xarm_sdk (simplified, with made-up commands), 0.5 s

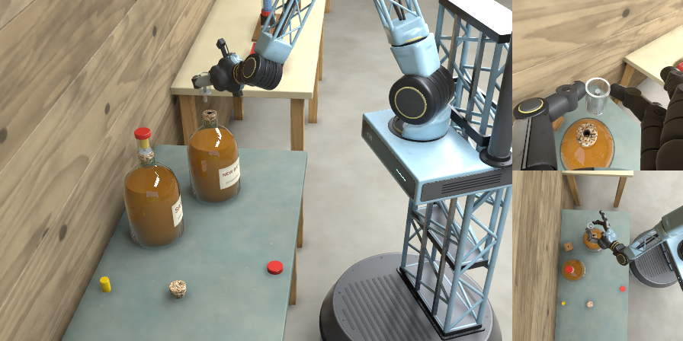R 582 -335 397, 39 -84 -38, -90 -43 1, 31, tips 0 -28 175, 30 95 176, 0 26 177, -30 95 176. Camera 864 1389 1254, -20 -80 -57, -96 26 -3
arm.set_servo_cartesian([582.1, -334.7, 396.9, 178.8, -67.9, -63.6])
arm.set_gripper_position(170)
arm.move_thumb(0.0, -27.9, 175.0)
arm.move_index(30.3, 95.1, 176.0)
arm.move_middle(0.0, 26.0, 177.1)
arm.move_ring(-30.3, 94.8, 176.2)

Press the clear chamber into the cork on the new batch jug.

arm.set_servo_cartesian([579.6, -302.1, 389.5, 178.7, -67.9, -63.5])
arm.set_gripper_position(90)
arm.move_thumb(0.0, -15.4, 171.2)
arm.move_index(30.3, 94.9, 176.1)
arm.move_middle(0.0, 7.0, 171.0)
arm.move_ring(-30.3, 94.5, 176.6)
